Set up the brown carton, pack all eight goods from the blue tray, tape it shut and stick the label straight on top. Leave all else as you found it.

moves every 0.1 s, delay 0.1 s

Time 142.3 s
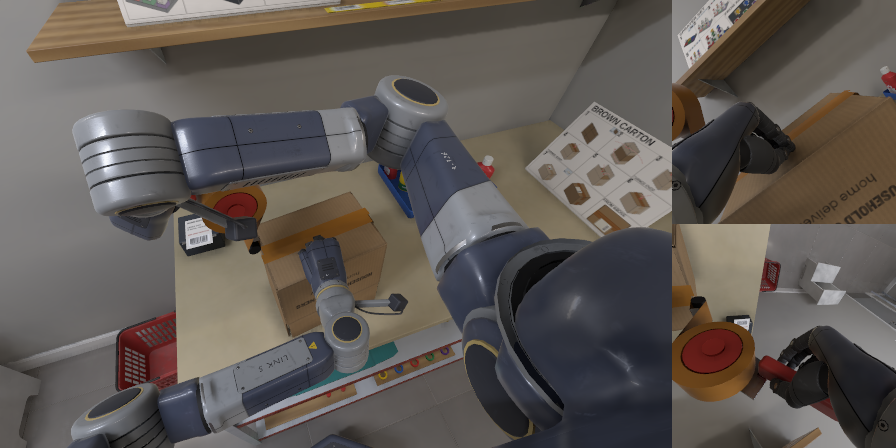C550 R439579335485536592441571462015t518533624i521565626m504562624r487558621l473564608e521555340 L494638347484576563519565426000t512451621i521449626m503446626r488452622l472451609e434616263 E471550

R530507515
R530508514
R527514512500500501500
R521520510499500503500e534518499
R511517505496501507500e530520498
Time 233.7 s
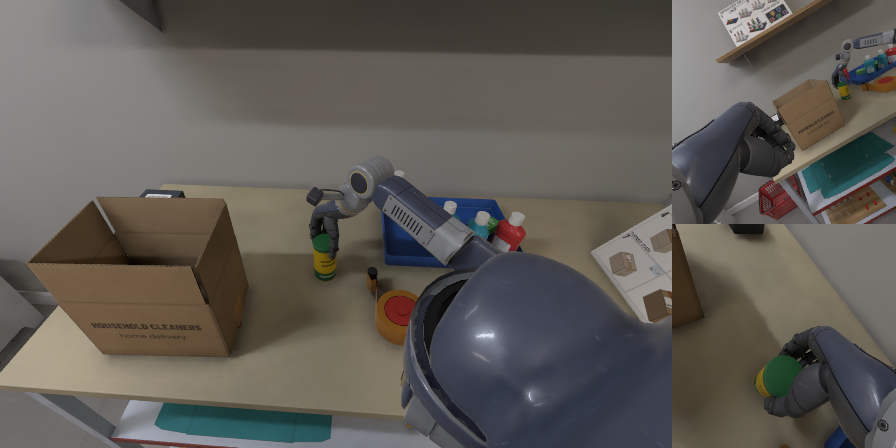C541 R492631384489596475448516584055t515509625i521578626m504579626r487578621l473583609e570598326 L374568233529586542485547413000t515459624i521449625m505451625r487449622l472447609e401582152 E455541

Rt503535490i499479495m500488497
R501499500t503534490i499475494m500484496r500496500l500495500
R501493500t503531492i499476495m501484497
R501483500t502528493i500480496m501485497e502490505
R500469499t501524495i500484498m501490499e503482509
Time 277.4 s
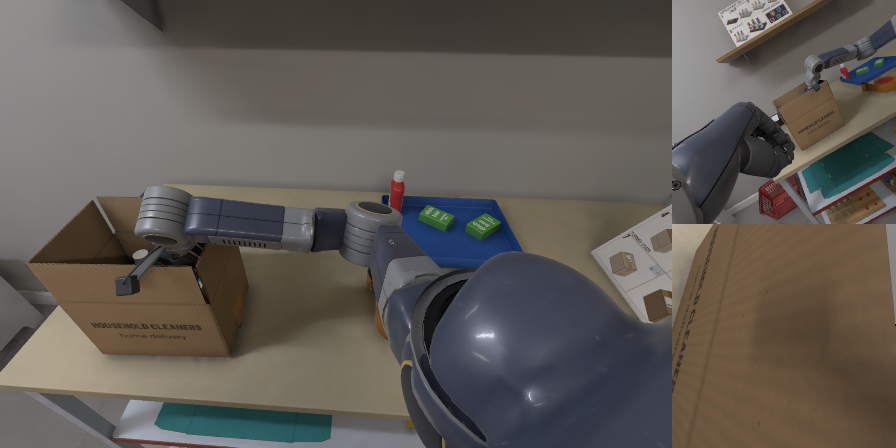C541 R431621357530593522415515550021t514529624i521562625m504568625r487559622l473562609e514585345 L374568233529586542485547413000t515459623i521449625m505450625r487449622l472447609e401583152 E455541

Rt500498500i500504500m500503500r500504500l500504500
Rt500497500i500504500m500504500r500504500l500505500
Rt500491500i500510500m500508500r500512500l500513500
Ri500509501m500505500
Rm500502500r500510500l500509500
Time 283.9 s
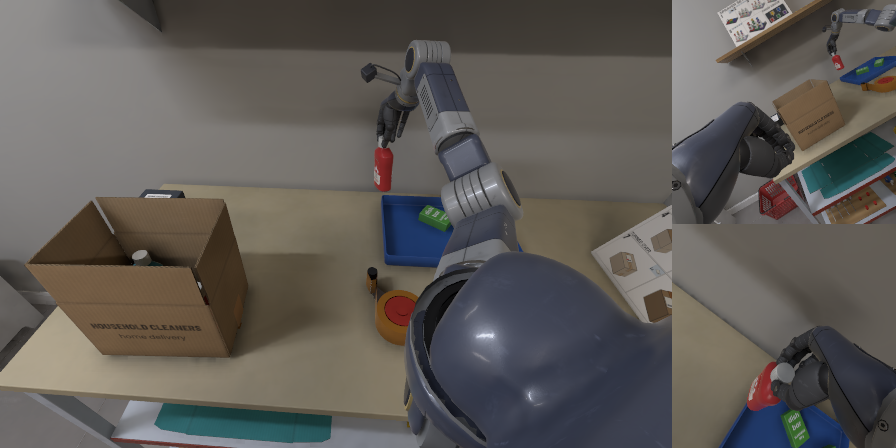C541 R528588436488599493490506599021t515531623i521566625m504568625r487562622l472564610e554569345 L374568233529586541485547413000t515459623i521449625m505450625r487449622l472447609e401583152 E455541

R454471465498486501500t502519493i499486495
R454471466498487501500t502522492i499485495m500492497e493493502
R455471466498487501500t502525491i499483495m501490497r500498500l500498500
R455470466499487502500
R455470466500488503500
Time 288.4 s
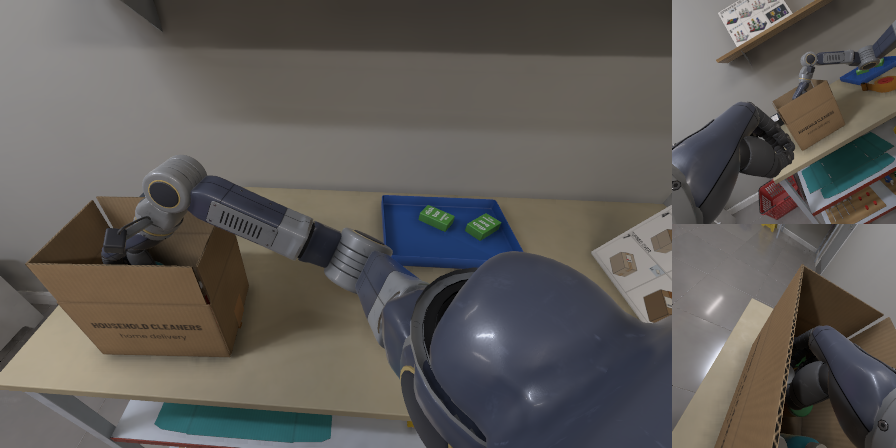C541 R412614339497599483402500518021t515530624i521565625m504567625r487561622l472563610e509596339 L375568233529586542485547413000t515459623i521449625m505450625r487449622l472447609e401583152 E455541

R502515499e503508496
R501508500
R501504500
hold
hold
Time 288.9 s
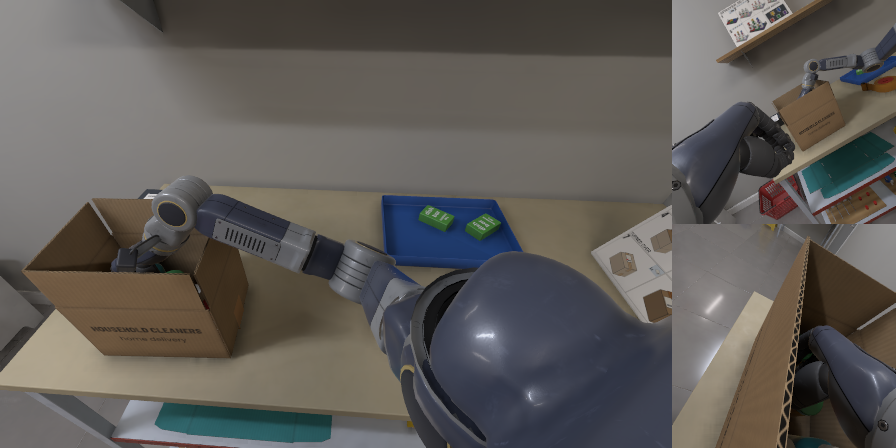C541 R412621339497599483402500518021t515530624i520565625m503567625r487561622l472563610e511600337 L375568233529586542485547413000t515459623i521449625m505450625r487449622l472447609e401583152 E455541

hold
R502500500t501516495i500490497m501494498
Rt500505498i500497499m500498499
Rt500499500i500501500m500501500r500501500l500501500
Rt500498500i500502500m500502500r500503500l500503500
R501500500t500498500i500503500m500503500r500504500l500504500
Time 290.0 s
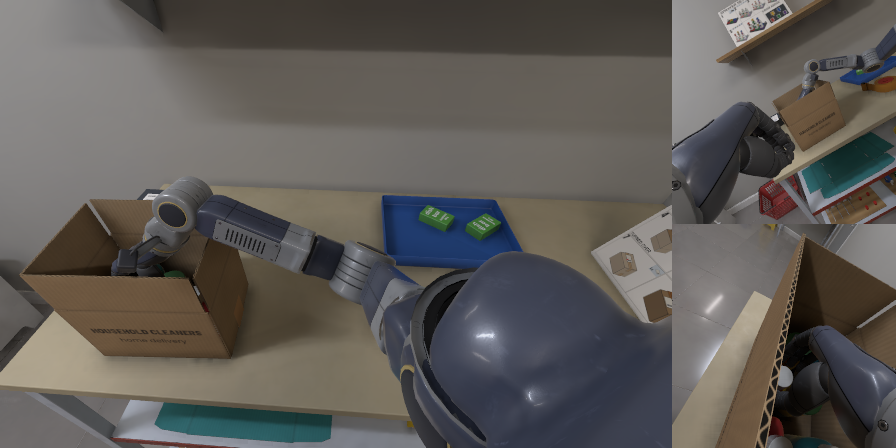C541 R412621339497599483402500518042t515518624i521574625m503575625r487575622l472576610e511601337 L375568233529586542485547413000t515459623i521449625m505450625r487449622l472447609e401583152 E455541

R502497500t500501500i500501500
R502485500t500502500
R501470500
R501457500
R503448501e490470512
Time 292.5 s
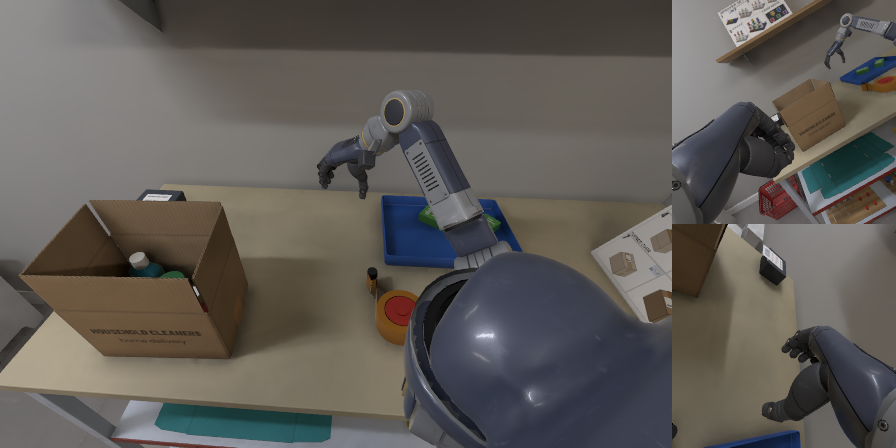C541 R504599398503599516411496545076t515501624i521592625m504593625r487593622l473593608e562597332 L374568233529586542485547413000t515459623i521449625m505450625r487449622l472447609e401583152 E455541

R556524514502506497500e515510482
R557522514502506498500e514508483
R558520514502506498500e513505485
R558518513501506498500e512501488
R558517513502507498500
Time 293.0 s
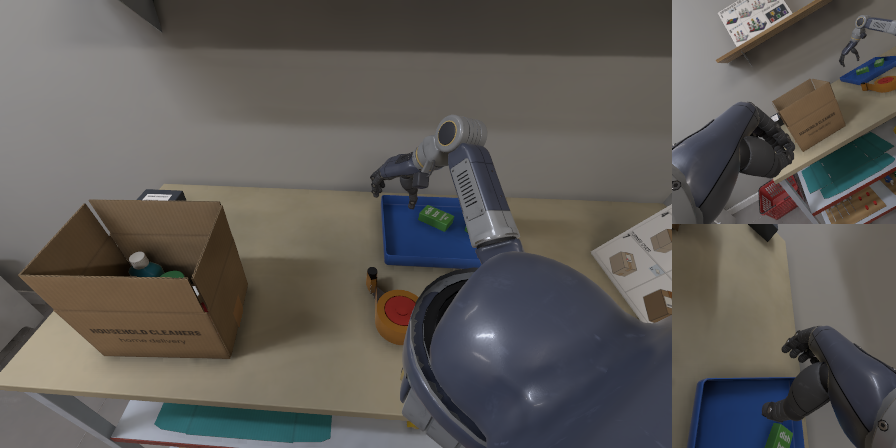C541 R538613407510598518417498556076t515501624i521592625m504593625r487593622l473593608e570602322 L374568233529586542485547413000t515459623i521449625m505450625r487449622l472447609e401583152 E455541

R559516514502507498500
R559516514502506497500
R559515514502506497500
R559515514502507498500
R559515514502508498500e508484505
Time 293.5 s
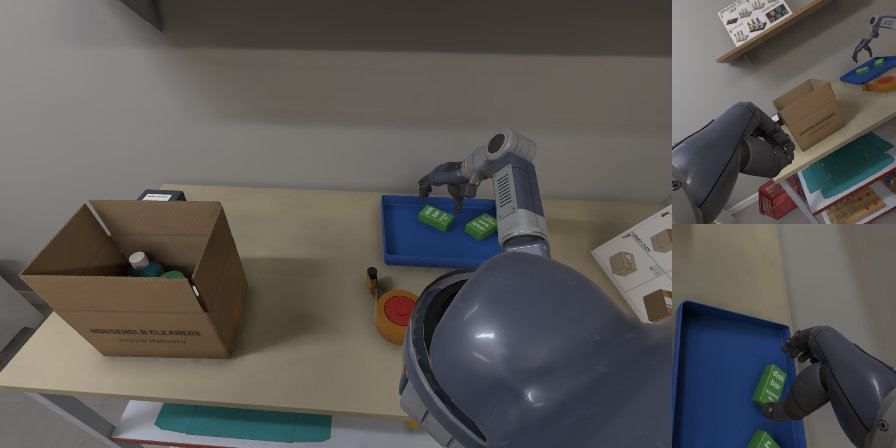C541 R571622415516597520425499566076t515501624i521592625m504593625r487593622l473593608e575600319 L374568233529586542485547413000t515459623i521449625m505450625r487449622l472447609e400583152 E455541

R558516514502509497500
R557518514503510497500
R552523514503512496500
R545525512503513495500
R526516507503509496500
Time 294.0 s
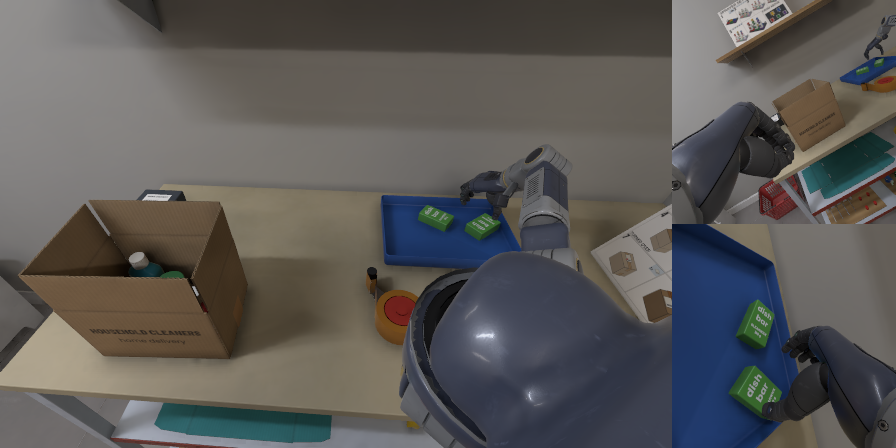C541 R601634423525595519439500579076t515501624i521592625m504593625r487593622l473593608e577590324 L374568233529586542485547413000t515459623i521449625m505450625r487449622l472447609e400583152 E455541

R509504502
hold
hold
hold
hold
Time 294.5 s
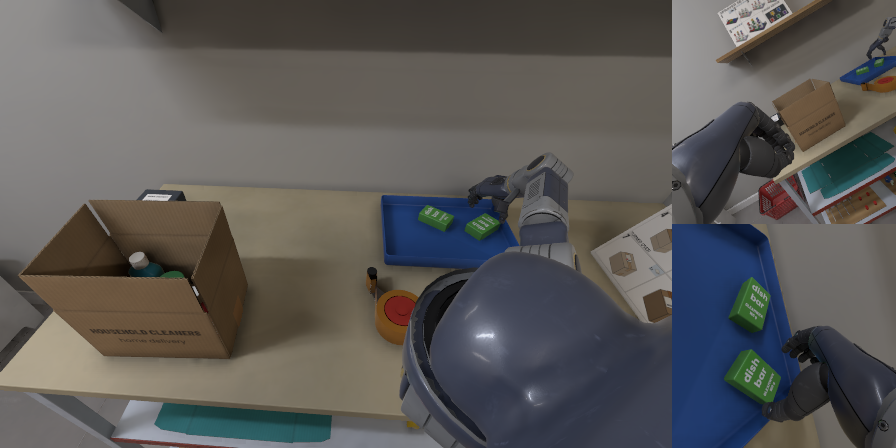C541 R606636424528594520443500582076t515501624i521592625m504593625r487593622l473593608e576589326 L374568233529586542485547413000t515459623i521449625m505450625r487449622l472447609e400583152 E455541

R499500499
hold
R499499498
hold
hold
hold
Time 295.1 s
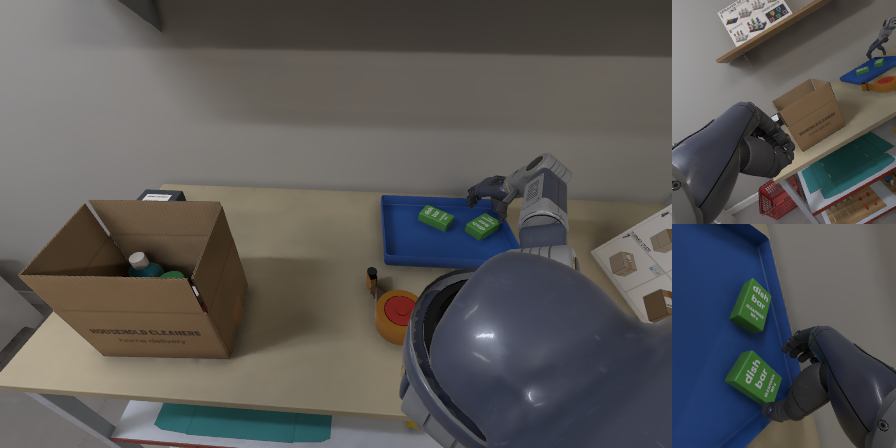C541 R606637424528594520443500582076t515501624i521592625m504593625r487593622l473593608e576590325 L374568233529586541485547413000t515459623i521449625m505450625r487449622l472447609e400583152 E455541

R501520499
R501538499t500504500i500496500m500496500r500497500l500498501
R501534499t500509500m500498500
R501519500t500504500m500497500l500497501
R500507499t500510500i500490500m500490500r500491500l500490501
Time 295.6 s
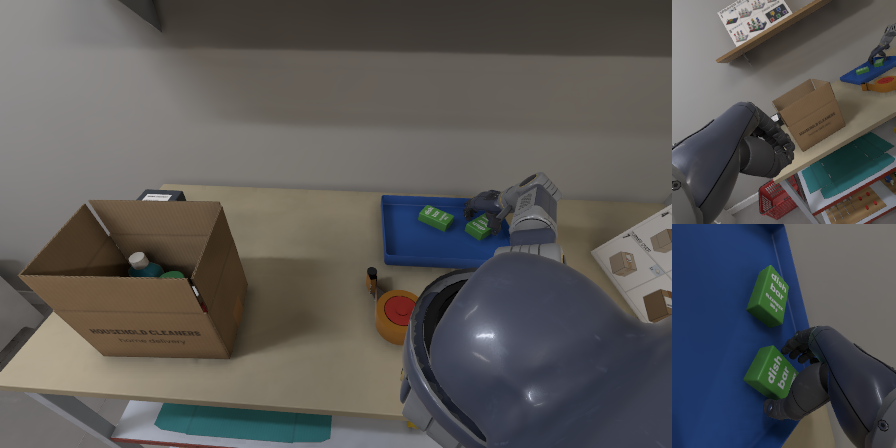C541 R606649424528594519443500582068t515507624i521589625m504590625r487590622l473591609e573591327 L374568233529586541485547413000t515459623i521449625m505450625r487449622l472447609e400583152 E455541

R500501499t500511500i500487500m500488500r500489500l500488500
Ri500489500m500488500r500489500l500491500
Rt500509500i500498500m500501500r500497500l499500500
Rt502524496i500491499m500499499r501497499
Rt503538489i500484497m500495498r501498499l500502500
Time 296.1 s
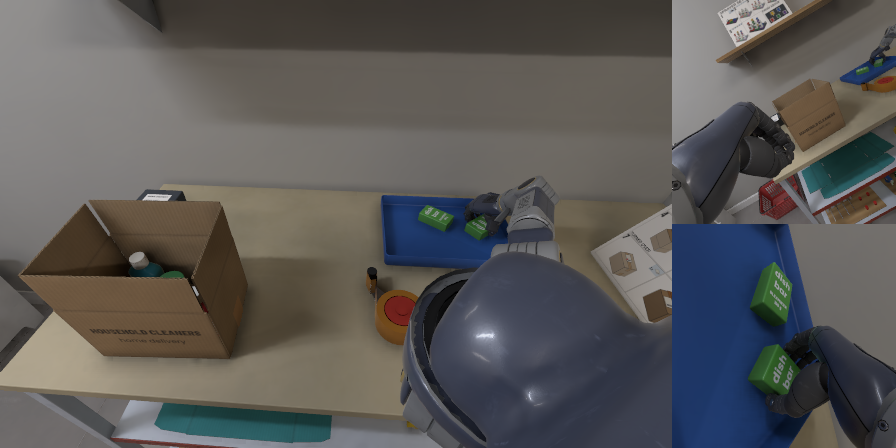C541 R606650424528594520443500582052t515514625i521580625m504581625r487580622l472580610e572590328 L374568233529586541485547413000t515459623i521449625m505450625r487449622l472447609e400583152 E455541

Ri500481497m501492498r501494499
R500498499t502538488i499475495m501486497r500494499l500496500
R500492499i499474495l500495500
R501483499t501535489i499475495
R501468499t501532491i500480497m500489498
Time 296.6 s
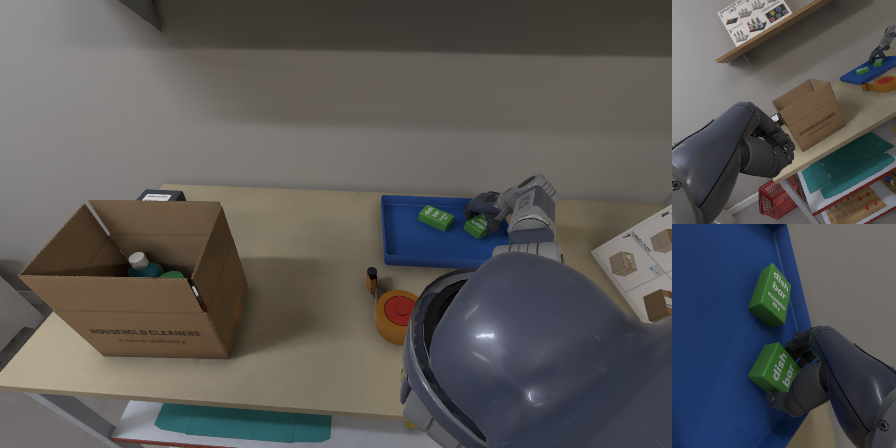C541 R606648424528594519443500582049t516517624i521580625m504581625r487580621l473577609e573591328 L374568233529586541485547413000t515459623i521449625m505450625r487449622l472447609e400583152 E455541

R497458498500499500500t500528493i500483497m500491498r500496500
R479457496501493500500t500524495i500485498m500492499e510504488
R459463494502487499500t500522495i500486498e508512485
R446472492501487499500t499521496m500493499
R441478491501489499500t499520496
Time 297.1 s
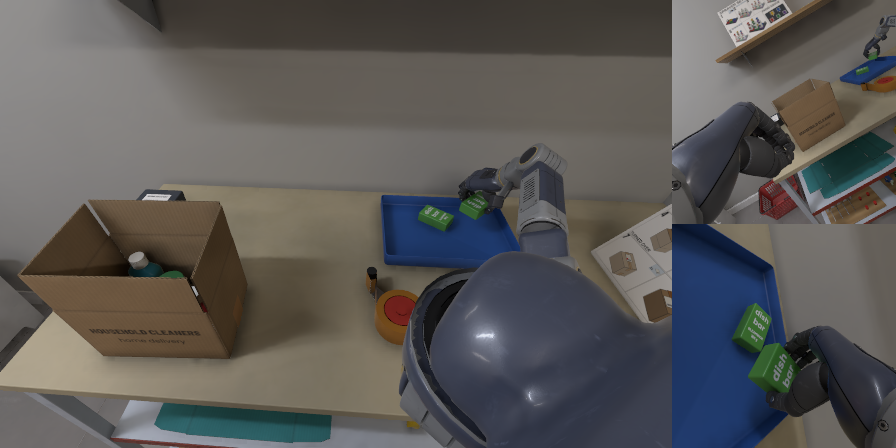C541 R594628423527593525433499574049t516516624i521580625m504580625r487580622l473576609e577593322 L374568233529586541485547413000t515459623i521449625m505450625r487449622l472447609e400583152 E455541

R439482490501490500500t500523495i500485498
R438483489501491501500t500526494i499484498m501492499
R438483488501492500500t500528493i499483497m501492498e493510498
R439483487501493500500t500530492i499482497m500491498r501496499e493507500
R440482485501493500500t500530493i500482497e492505503
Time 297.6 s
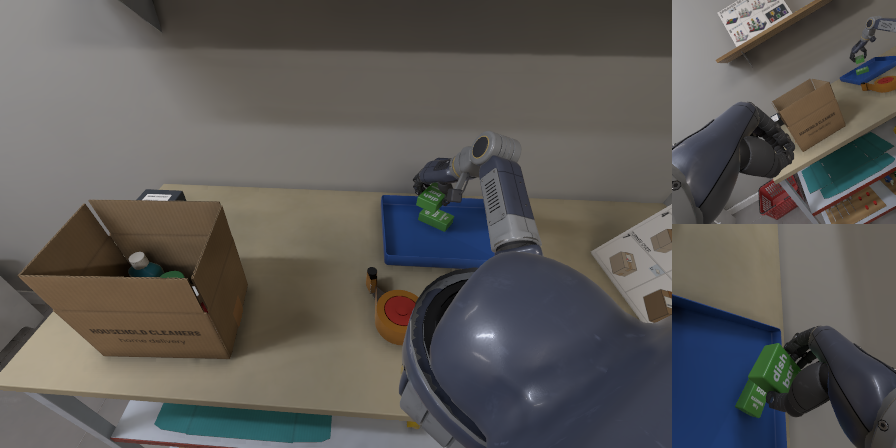C541 R560619418523592531422499562049t516516624i521580625m504580625r487580622l473576609e574602318 L374568233529586541485547413000t515459623i521449625m505450625r487449622l472447609e400583152 E455541

R441481484500493501500t500529493
R442479482500493501500
R444477480501494501500t500528493i500483497m501492498
R446475477501494501500t500527494i500484498
R447474475500494501500e492492514
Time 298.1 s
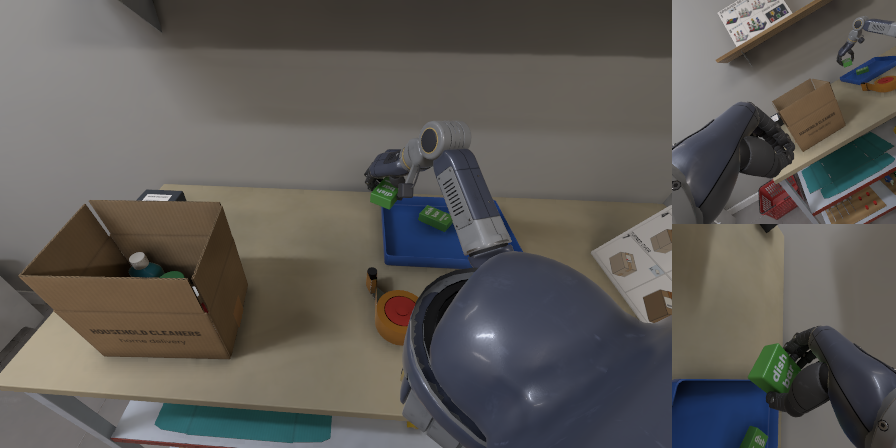C541 R528608408518592535415498552049t516516624i521580625m504580625r488580621l473576609e569604321 L374569233529586541485547413000t515459623i521449625m505450625r487449622l472447609e401583152 E455541

R448473474500494501500t500526494i499485498m500493499r500497500e492488517
R449473473500494500500t500525495
R449474472500495501500
R449474471500495501500
R450475471500495501500
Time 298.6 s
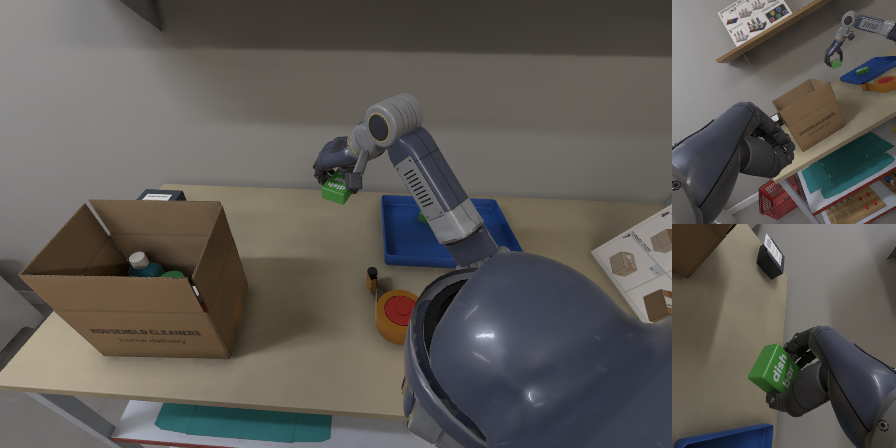C541 R502595396514592536410497543049t515515625i521580625m504580625r488580622l473576609e563598331 L374568233529586541485547413000t515459623i521449625m505450625r487449622l472447609e401583152 E455541

R449476471500495501500e476479523
R448478471499495500500t500526494e472477523
R448480470499495500500e466478522
R446483471500496500500t500528493i500484497m500492498r500496500e462479519
R445485472500496500500t501529493i500483497e458479516
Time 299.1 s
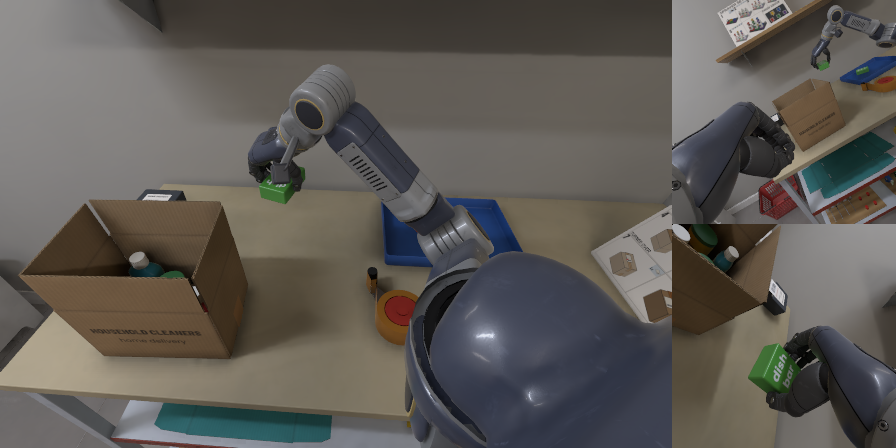C541 R470582378510592537406497534049t515515624i521580625m504580625r488580622l473576609e548587343 L374568233529586541485547413000t515459623i521449625m505450625r487449622l472447609e401583152 E455541

R445487472499495501500e455481512
R445490472499495500500e455482509
R444494473499496500500e452484504
R443498473499495500500e451487499
R444506474499494500500e454491495
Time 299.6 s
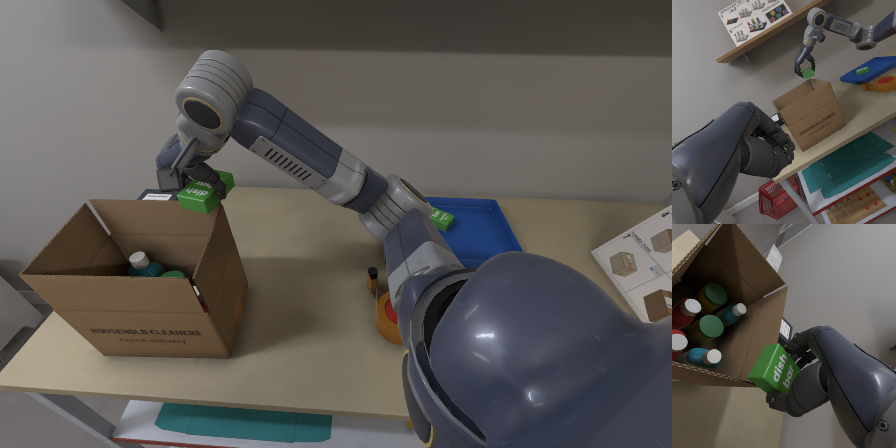C541 R438578363508593536404498526049t515515624i521580625m504580625r487580622l473576609e524577349 L375568233529586542485547413000t515459623i521449625m505450625r487449622l472447609e401583152 E455541

R448515476499494500500t501528494i499484498e460499492
R458531481498494500500e473510491
R471541487498494500500
R487529494499496500500t501527494
R498510499
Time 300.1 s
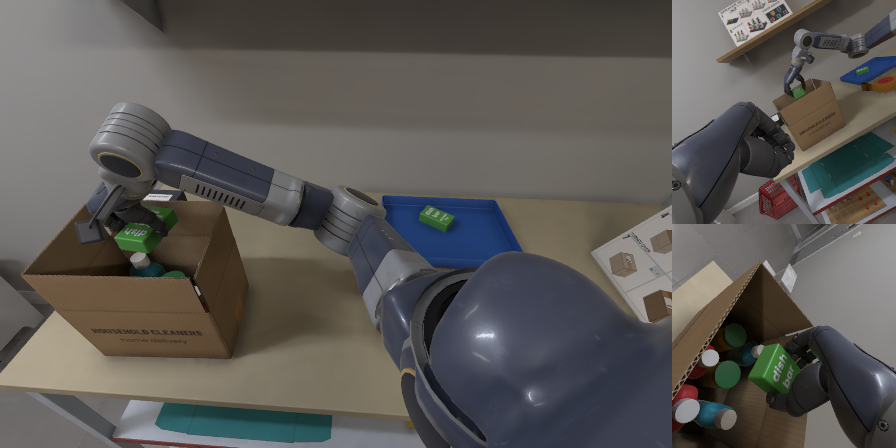C541 R415592353506594534401501516049t515515625i521580626m504580625r487580622l473576609e506579345 L375569233529586542485547413000t515459623i521449625m505450625r487449622l472447609e402583152 E455541

hold
Rt500526494i500485497m500493499
hold
hold
R503500501
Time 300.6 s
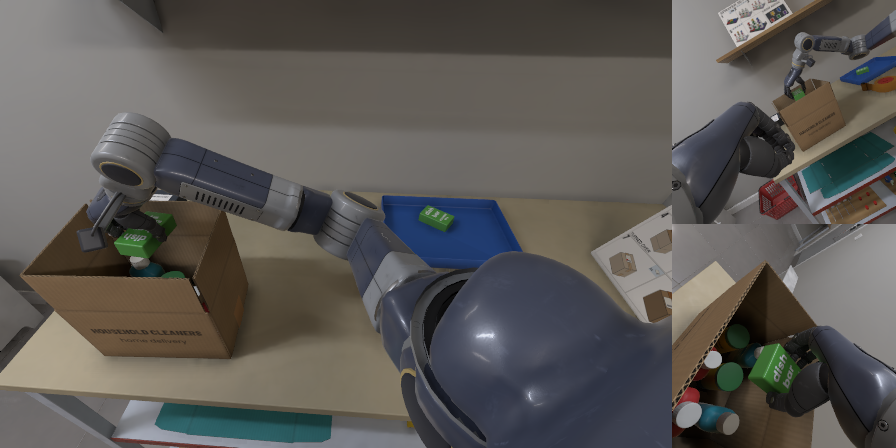C541 R414593353506594534401500515049t515515624i521580625m504580625r487580622l473576609e505580345 L375569233529586542485547413000t515459623i521449625m505450625r487449622l472447609e401583152 E455541

hold
hold
hold
R502515500
R502531500
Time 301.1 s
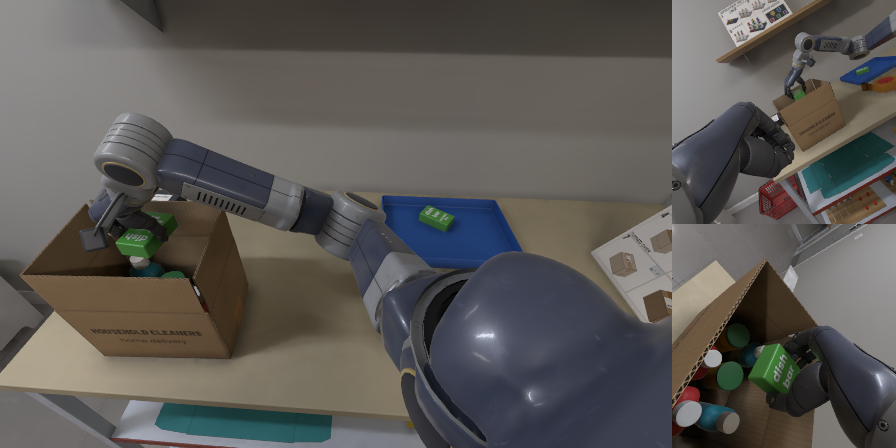C541 R415594353505594534401500515049t515515624i521580625m504580625r487580622l473576609e506581345 L375569233529586542485547413000t515459623i521449625m505450625r487449622l472447609e401583152 E455541

R502538500
R502537500e509520495
R502535500e509518495
R502532500e507517494
R501525500e505514495
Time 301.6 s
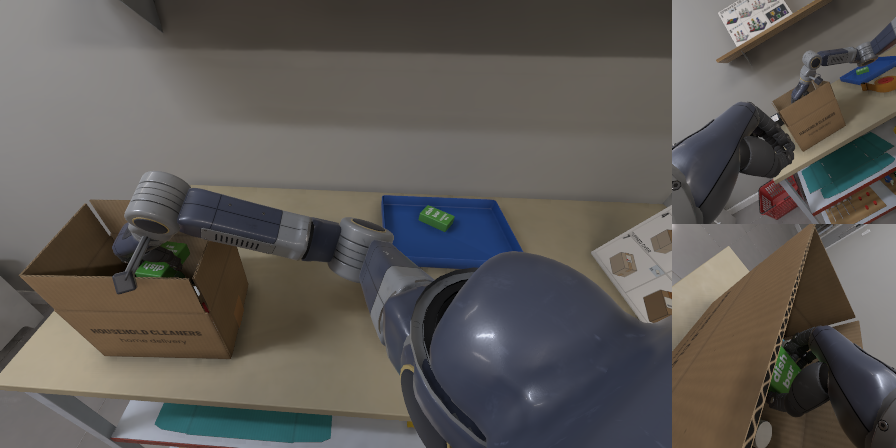C541 R415615353506594534401500515049t515515624i521580625m504580625r487580622l473576609e510592342 L375569233529586542485547413000t515459623i521449625m505450625r487449622l472447609e401583152 E455541

R501516499e503509497
R501508499
R502504500
hold
hold
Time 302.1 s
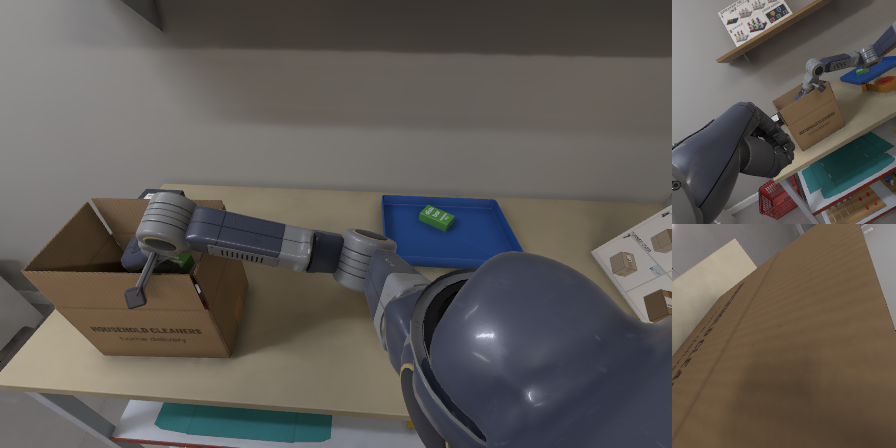C541 R415621354505594534401500515049t515515624i521580625m504580625r487580622l473576609e512596340 L375568233529586542485547413000t515459623i521449625m505450625r487449622l472447609e401583152 E455541

R501500499
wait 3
R502501500t501517497i500490499m501495499r500497500
Rt500504500i500498500m500499500r500499500
Rt500499500i500501500m500501500r500501500l500501500
Rt500498500i500503500m500503500r500503500l500503500
Rt500497500i500504500m500504500r500504500l500504500
Rt500494500i500505500m500505500r500505500l500507500
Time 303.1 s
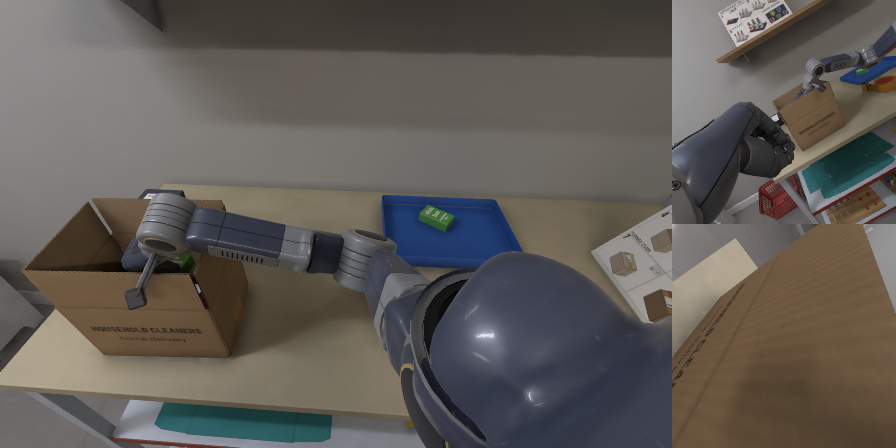C541 R415621353505594534401500515054t515513625i521582625m504582625r487581622l473578610e512596340 L375568233529586542485547413000t515459623i521449625m505450625r487449622l472447609e401583152 E455541

Rt500493500i500506500m500505500r500505500l500510500
Ri500503500m500503500
Rt500498500l500504499
hold
R501494500
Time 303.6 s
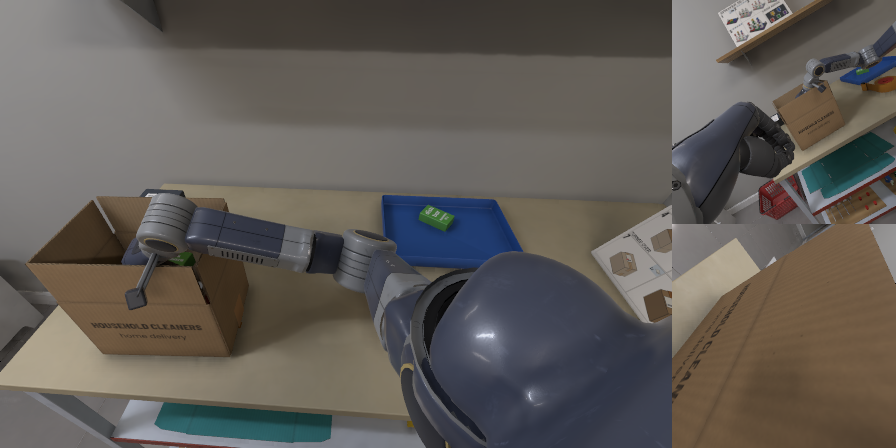C541 R415621353506594534401500515067t515506625i521588625m504587625r487587622l473588609e512596340 L375568233529586542485547413000t515459623i521449625m505450625r487449622l472447609e401583152 E455541

R501482500
R501468500
R501455499
R504447501500502501500e490470509
R509442505499508503500e493468509
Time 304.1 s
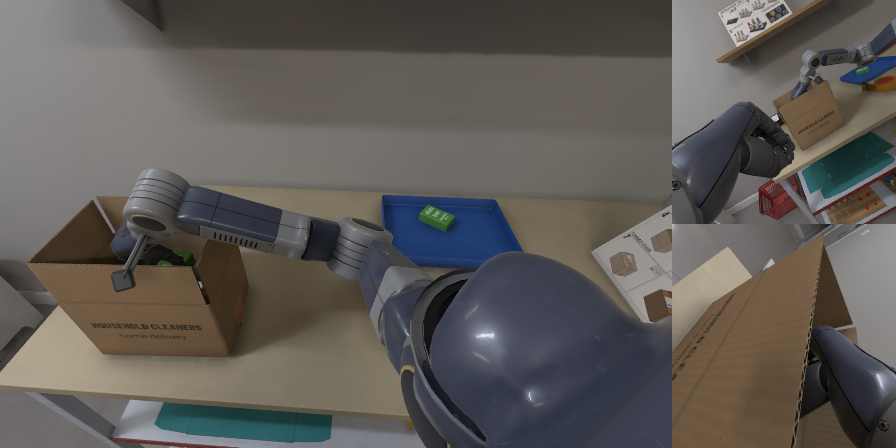C541 R415609353505594534401500515067t515506625i521588625m504587625r487588622l473586610e509590342 L375568233529586542485547413000t515459623i521449625m505450625r487449622l472447609e401583152 E455541

R517444512498514505500e498473508
R530454521498518506500e510482508
R541466529499520507500e522490508
R548479534499519507500e530500506
R552491535499518506500t500495500i500505500m500505500r500506500l499507498e536506504
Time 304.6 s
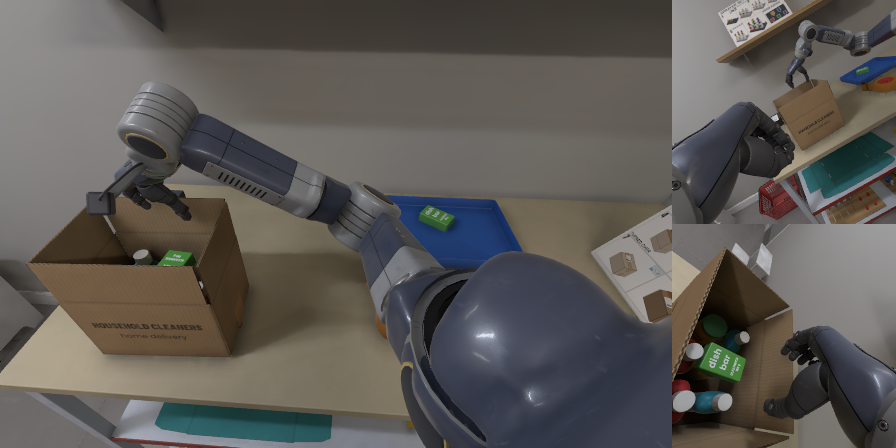C541 R427583362505595530409491541067t515506625i521588625m504587625r487588622l473586610e513578347 L375569233529586542485547413000t515459623i521449625m505450625r487449622l472447609e401583152 E455541

R554499535499518506500
R554504534499518506500l499507498
R553510533499518506500
R553514531499518506500
R553517530499518507500e535523486
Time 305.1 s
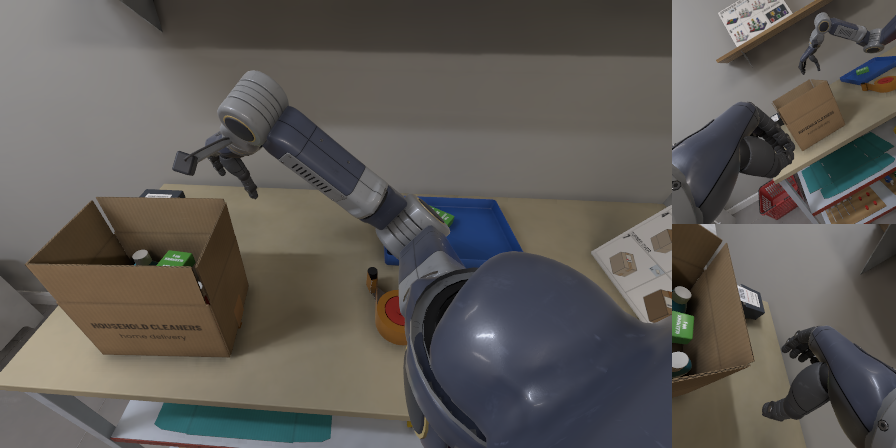C541 R452582379503596527427483567076t515501625i521592625m504592625r487593622l472593608e533586346 L375568233529586542485547413000t515459623i521449625m505450625r487449622l472447609e401583152 E455541

R553519528499519507500e533523483
R553522527500519507500e529525480
R553524525500519508500e526527476
R553525524499519508500
R553524523499519508500
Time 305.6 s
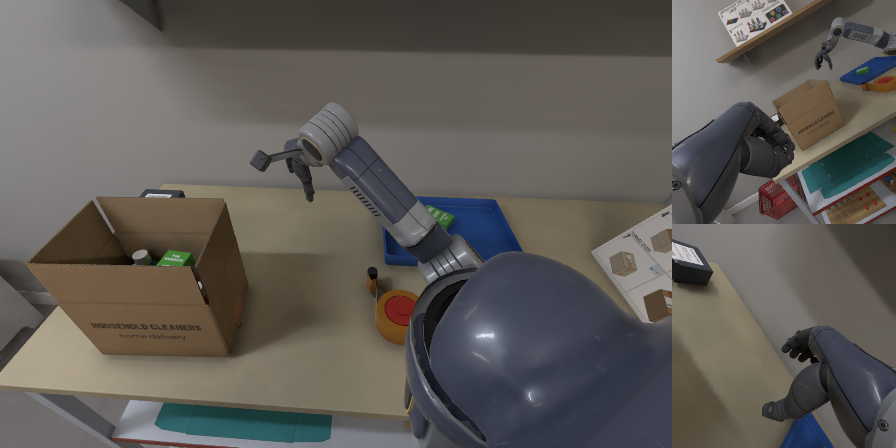C541 R484594396498597525462476589077t515501625i521593625m504592625r487593622l472593608e551600336 L374568233529586542485547413000t515459623i521449625m505450625r487449622l472447609e401583152 E455541

R553525522499519507500
R553524522500518507500e513518477
R554523522500517507500e512514479
R555522522500516507500e509512482
R556521522500515507500e507509485
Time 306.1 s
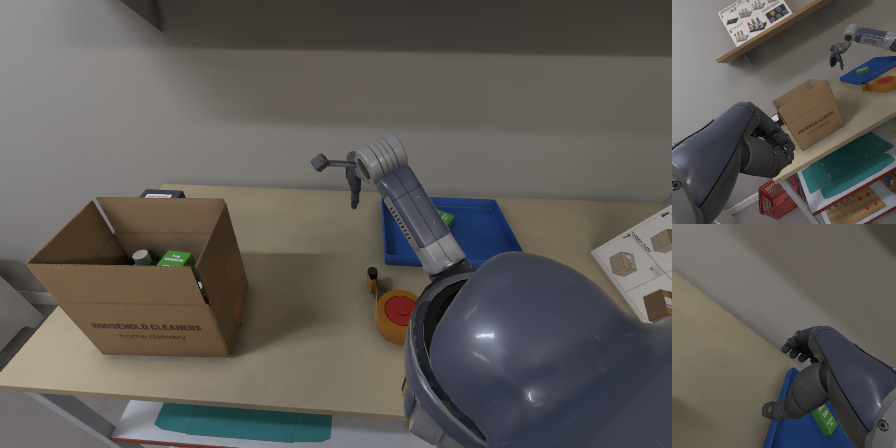C541 R512607409492596525498474597077t515501625i521593625m504592625r487593622l472593608e558612322 L374568233529586542485547413000t515459623i521449625m505450625r487449622l472447609e401583152 E455541

R556520522499514506500e506505489
R556518522499513506500e506501493
R555518522500513506500e506499497
R555518522500514506500e506497500
R556519522500514506500e505494503
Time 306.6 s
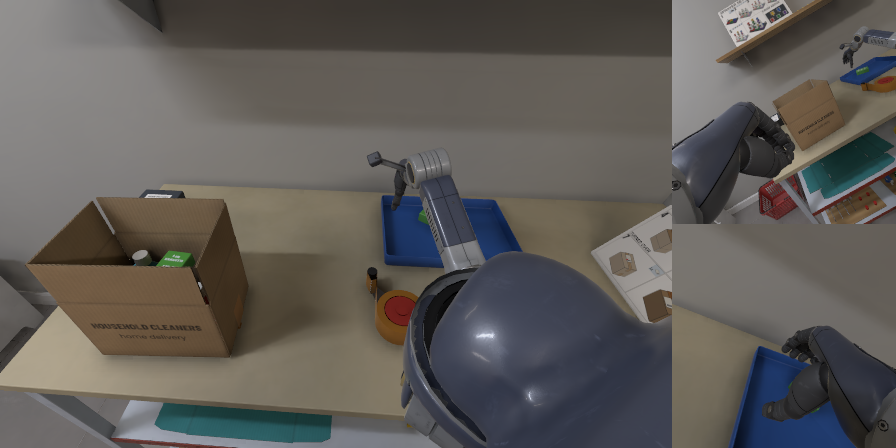C541 R543619422487596526527478594077t515501625i521593625m504592625r487593622l472593608e562614317 L374568233529586542485547413000t515459623i521449625m505450625r487449622l472447609e401583152 E455541

R555520522500514506500e504491506
R552524520499516507500e502491509
R544530517499518509500e498493510
R533530513500517508500e496495509
R517517507500510504500
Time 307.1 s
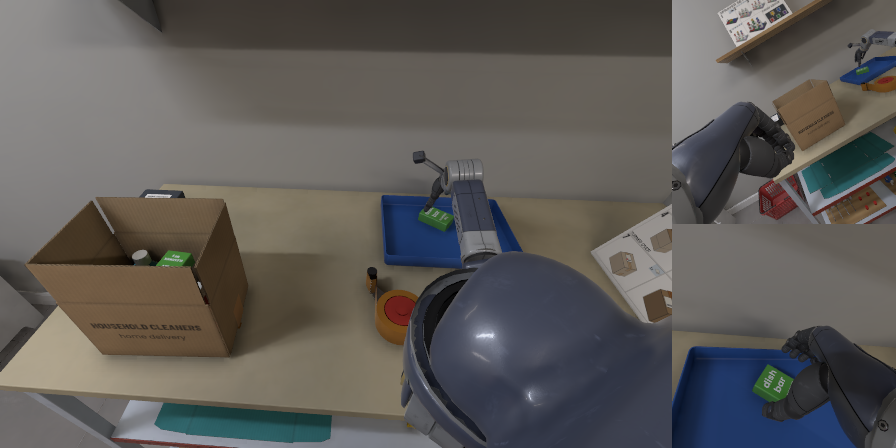C541 R571632433481594529555486582077t515501625i521593625m504592625r487593622l472593608e563609321 L374568233529586542485547413000t515459623i521449625m505450625r487449622l472447609e400583152 E455541

R504504501
hold
hold
hold
hold
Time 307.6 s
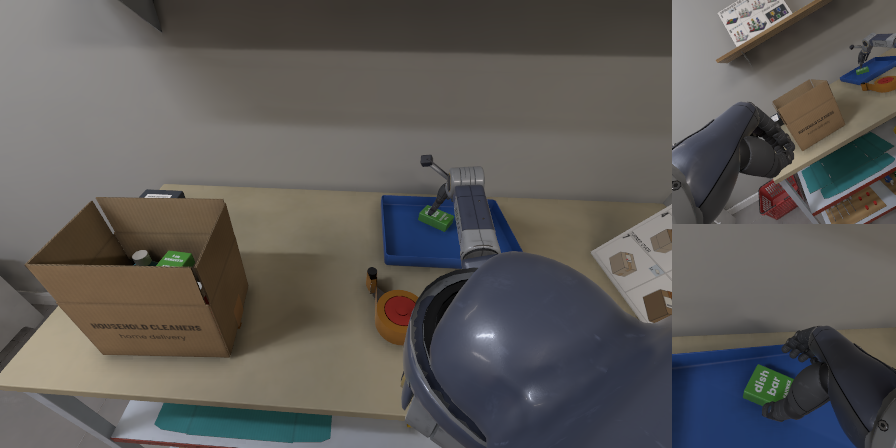C541 R575637435481593530563488577077t515501625i521593625m504592625r487593622l472593608e563609322 L374568233529586542485547413000t515459623i521449625m505450625r487449622l472447609e401583152 E455541

R499500499
R499499499
hold
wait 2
R500520502497501496500
R501538504494502492500t500503500i500496500m500497500r500497500l500498501
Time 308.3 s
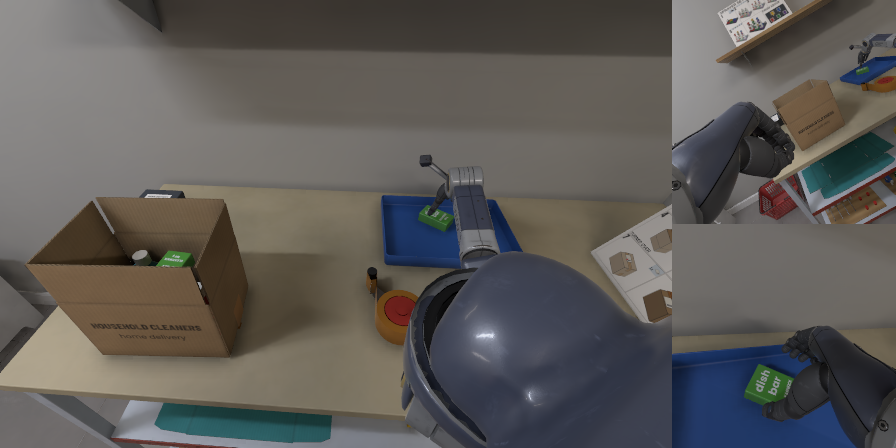C541 R575637435481593530563488577077t515501625i521593625m504592625r487593622l472593608e563609322 L374568233529586542485547413000t515459623i521449625m505450625r487449622l472447609e400583152 E455541

R500533503495501494500t501505500i500497500m500498500r500496500
R501518501t501515500i500492500m500495500r500493500l500496501
R501507499t500505500i500493500m500493500l500493501
Rt500509500i500488500m500488500r500489500l500488500
R500499498t500496500i500495500m500489500r500489500l500494500
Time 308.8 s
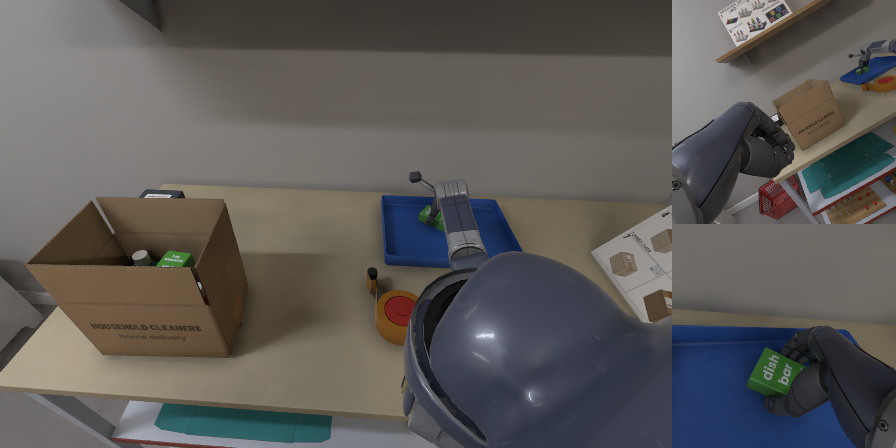C541 R575651436488596524563488577060t515511625i521585625m504587625r487587622l473587609e559609324 L374568233529586541485547413000t515459623i521449625m505450625r487449622l472447609e401583152 E455541

Ri500495500m500495500r500495499l500496500
Rt500505500i500497500m501500500r500495499l500497500
Rt501523497i500490499m500496499r500497500
Rt502537492i500483497m500492498
R501498499t503540489i499479495m500490497r501494499
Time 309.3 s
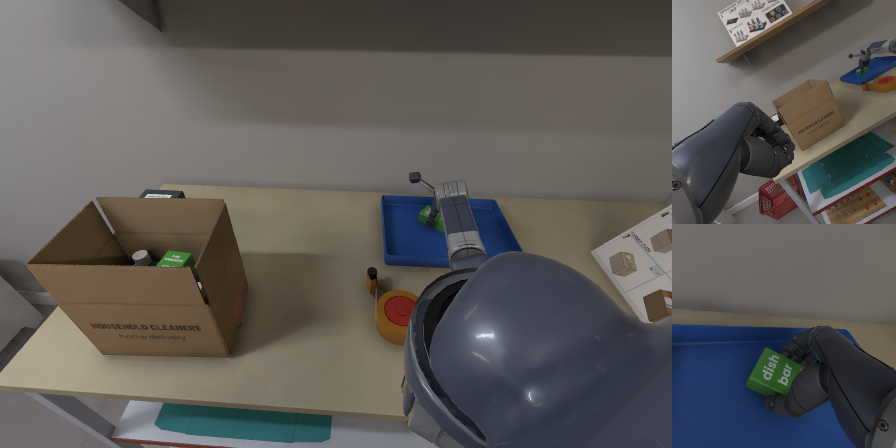C541 R575650436488596524563488577053t515511625i521578625m504578625r487577621l473578609e559609324 L374568233529586541485547413000t515459623i521449625m505450625r487449622l472447609e401583152 E455541

R501492500t502540488i499476494m501487497r501493498l500498500
R501482500t502538489i500476495
R500468499t501535491i500478496m500489498r500494499l500498500
R499458498501499500500t500531493i500483497m500491498r500496500e509492502
R493455495506492500500t499525495i500486498m500493499
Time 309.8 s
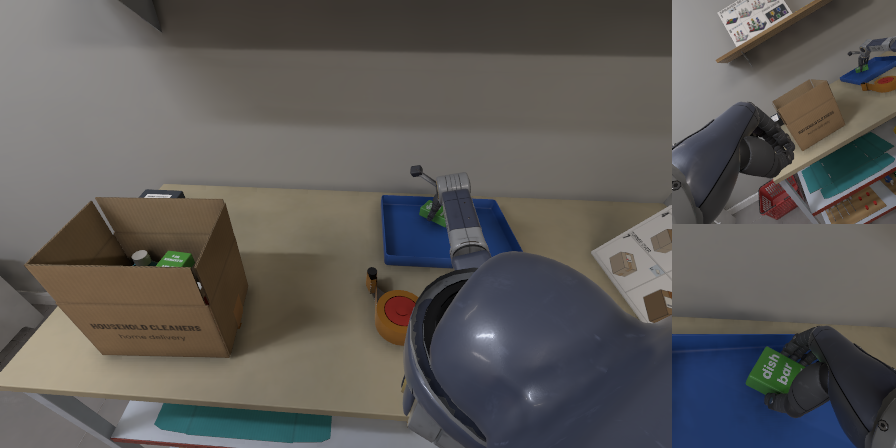C541 R575644436488596524563488577049t517513625i521577625m504577625r487576621l473576609e560608324 L374568233529586541485547413000t515459623i521449625m505450625r487449622l472447609e400583152 E455541

R485459489511484500500t498520497i500489498m500495499r500498500
R472467482513481500500t498516498i500491499m500496499r500497499
R461473478513480500500t498514498i500492499
R454480475511480499500t499517498i500491499e497521473
R450483473510481498500t500523496i500488498m501495499e496518475
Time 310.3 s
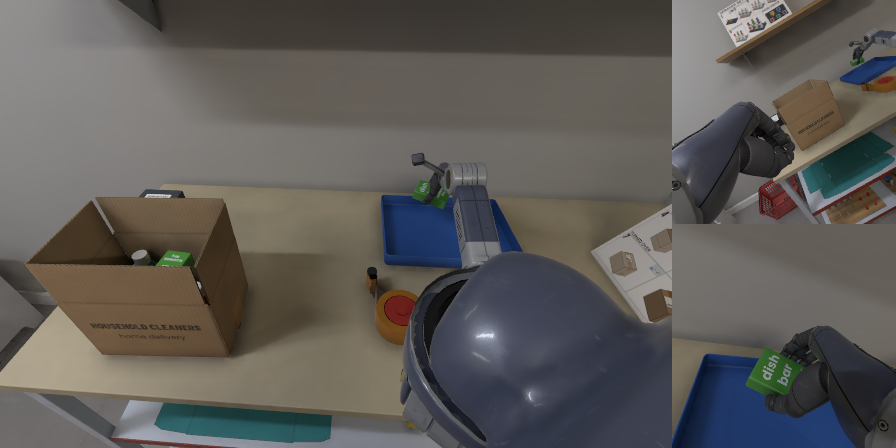C541 R563623430481591538541472587050t515511625i521577625m504577625r487576621l473576609e563614315 L374568233529586541485547413000t515459623i521449625m505450625r487449622l472447609e400583152 E455541

R448484472509481498500t500529494i500485497m501493498r501497500e495516479
R448484472507480498500t501531494e495512484
R449482472505479498500i499485497r501496500e497506490
R451479473504479497500t500530494m500493499r500496499e501501496
R453476474502478497500t500529494e506495505
